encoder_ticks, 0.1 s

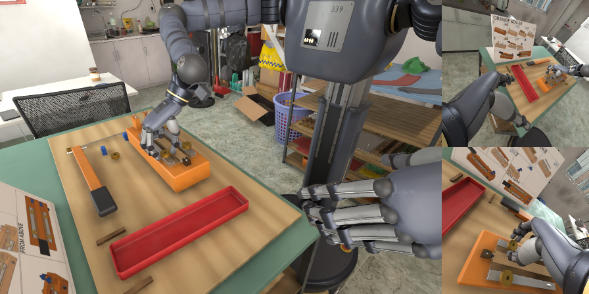R joints 85 37 -104 106 42 -73 93, 563 -133 98, 0 1 -100, 98 -18 0, 29, tips 15 25 125, 24 69 126, 6 68 126, -10 40 66, -21 39 60. L joints 34 50 -6 86 101 -89 20, 517 298 256, -36 -74 -57, -93 31 18, 96, tips 15 12 123, 21 -106 124, 4 -106 125, -13 -107 122, -28 -104 102. Torso joints 730. Base. Camera 766 371 441, -51 -67 -54, -78 63 -3
3011,2464,860,3258,2526,1222,3111,29,15,25,125,24,69,126,6,68,126,-10,40,66,-21,39,60,2437,2615,1975,3031,3200,1031,2277,96,15,12,123,21,-106,124,4,-106,125,-13,-107,122,-28,-104,102,730,0,0,2048

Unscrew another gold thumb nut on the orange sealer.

2994,2372,890,3188,2581,1014,3349,29,14,24,125,24,69,126,6,68,126,-10,40,66,-21,39,60,2440,2616,1975,3032,3201,1030,2279,96,15,12,123,21,-106,124,4,-106,125,-13,-107,122,-28,-104,102,728,0,0,2048
